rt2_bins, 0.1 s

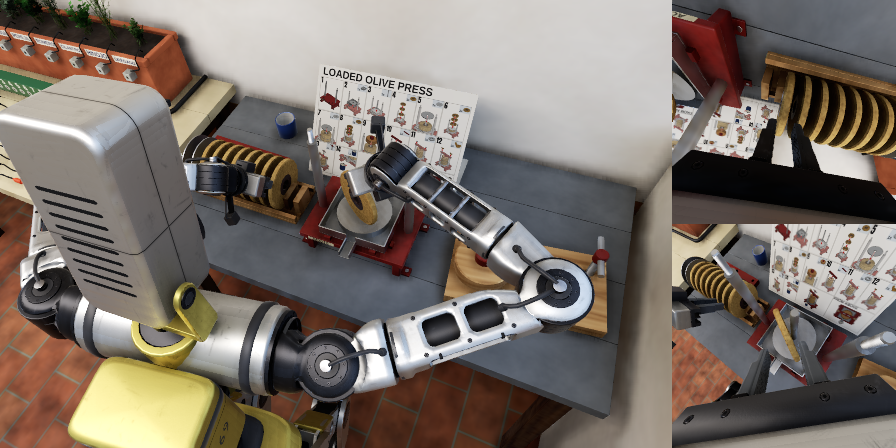R 450 -178 296, 50 35 -79, 57 -82 -1, 39. L 511 100 167, 63 -11 -76, 17 99 0, 22. Base. Camera -142 -334 999, 55 22 -81, 25 -96 -9

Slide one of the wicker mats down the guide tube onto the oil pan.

0 129 125 121 129 127 138 184 128 128 128 128 128 128 204 128 128 128
